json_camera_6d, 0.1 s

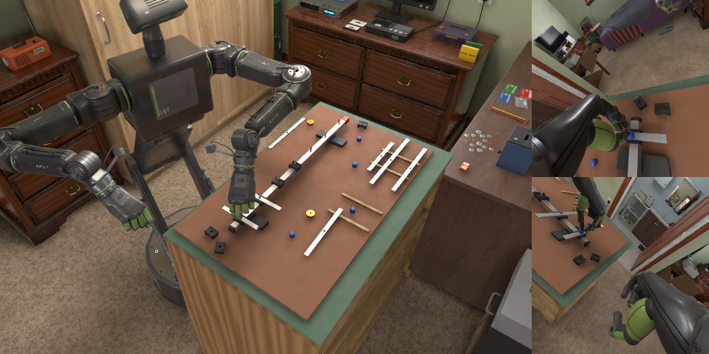R -359 133 1187, 3 71 70, 89 31 -34, 15, tips 18 26 107, 17 68 107, 6 43 74, -10 40 66, -21 39 60. L -83 104 1277, 3 72 70, 14 -69 71, 4, tips 15 -37 125, 24 -55 126, 6 -56 126, -10 -40 66, -21 -39 60. Base. Camera 1926, -3 -72 -70
{"right": {"position": [-0.359, 0.133, 1.187], "rotation": [0.459, -0.633, 0.623, 0.888, 0.306, -0.343], "gripper": 0.015, "thumb": [0.018, 0.026, 0.107], "index": [0.017, 0.068, 0.107], "middle": [0.006, 0.043, 0.074], "ring": [-0.010, 0.040, 0.066], "little": [-0.021, 0.039, 0.060]}, "left": {"position": [-0.083, 0.104, 1.277], "rotation": [-0.990, -0.077, 0.116, 0.137, -0.694, 0.707], "gripper": 0.004, "thumb": [0.015, -0.037, 0.125], "index": [0.024, -0.055, 0.126], "middle": [0.006, -0.056, 0.126], "ring": [-0.010, -0.040, 0.066], "little": [-0.021, -0.039, 0.060]}, "base": [0.000, 0.000, 0.000]}

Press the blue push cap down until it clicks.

{"right": {"position": [-0.359, 0.133, 1.187], "rotation": [0.459, -0.633, 0.624, 0.888, 0.306, -0.343], "gripper": 0.015, "thumb": [0.017, 0.025, 0.107], "index": [0.017, 0.068, 0.107], "middle": [0.006, 0.043, 0.074], "ring": [-0.010, 0.040, 0.065], "little": [-0.021, 0.039, 0.060]}, "left": {"position": [-0.083, 0.105, 1.278], "rotation": [-0.990, -0.077, 0.116, 0.137, -0.693, 0.708], "gripper": 0.000, "thumb": [0.015, -0.042, 0.125], "index": [0.024, -0.050, 0.126], "middle": [0.006, -0.051, 0.126], "ring": [-0.010, -0.040, 0.066], "little": [-0.021, -0.039, 0.060]}, "base": [0.000, 0.000, 0.000]}
